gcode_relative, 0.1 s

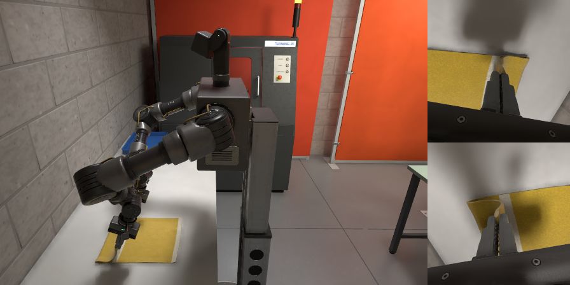R 481 -109 73, 35 1 -94, -94 0 -35, 4. L 459 159 91, 35 0 -94, 94 0 35, 1. Base. Camera 72 1072 934, 0 -92 -39, -100 -1 1

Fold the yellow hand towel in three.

T1 G91 G1 X-6.0 Y-0.1 Z-6.1 A-0.1 B-0.6 C0.0 S0.9
T2 G91 G1 X-7.8 Y0.1 Z-8.4 A0.1 B-0.8 C0.2 S0.5
